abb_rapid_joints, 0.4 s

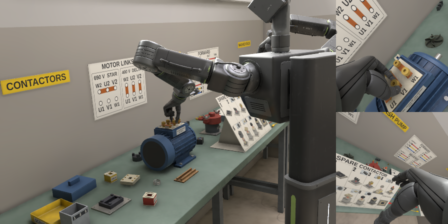R joints 170 73 -133 133 -82 81 -125, 384 -264 432, 0 0 -100, 100 0 0, 81, tips 13 -10 103, 18 89 104, 3 90 105, -11 90 102, -24 88 86. L joints 123 50 -138 128 52 -62 103, 476 218 199, -2 -1 -100, -97 -25 2, 4, tips 14 -28 104, 13 -52 106, 5 -37 59, -8 -34 53, -18 -33 48. Torso joints 764. Base. Camera -809 971 599, 85 -48 -23, -50 -86 -7
T_ROB_R: MoveAbsJ [170.1,72.8,-133.2,133.3,-82.4,81.0,-124.8], vmax, fine, tool0;
T_ROB_R: g_MoveTo 80.6;
T_ROB_R: Set_thumb [12.6,-10.4,103.3];
T_ROB_R: Set_index [17.7,89.0,104.3];
T_ROB_R: Set_middle [3.3,89.6,105.3];
T_ROB_R: Set_ring [-10.5,89.9,102.2];
T_ROB_R: Set_little [-23.7,87.9,85.8];
T_ROB_L: MoveAbsJ [122.6,50.2,-138.2,128.3,52.2,-62.4,103.1], vmax, fine, tool0;
T_ROB_L: g_MoveTo 4.3;
T_ROB_L: Set_thumb [13.5,-27.6,103.9];
T_ROB_L: Set_index [12.7,-52.5,105.7];
T_ROB_L: Set_middle [5.4,-36.6,58.9];
T_ROB_L: Set_ring [-8.3,-33.7,52.7];
T_ROB_L: Set_little [-17.8,-32.7,48.1];
Set_torso [763.8];
Set_base [0.0,0.0,0.0];

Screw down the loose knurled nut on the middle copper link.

T_ROB_R: MoveAbsJ [170.0,72.7,-133.2,133.3,-82.5,81.0,-124.7], vmax, fine, tool0;
T_ROB_L: MoveAbsJ [115.1,66.7,-128.9,119.0,83.8,-35.1,11.3], vmax, fine, tool0;
T_ROB_L: g_MoveTo 0.0;
T_ROB_L: Set_thumb [13.5,-38.1,100.6];
T_ROB_L: Set_index [14.9,-38.8,101.4];
T_ROB_L: Set_middle [5.4,-36.6,54.7];
T_ROB_L: Set_ring [-8.3,-33.7,50.4];
T_ROB_L: Set_little [-17.0,-32.7,45.2];
Set_base [0.0,0.1,0.0];
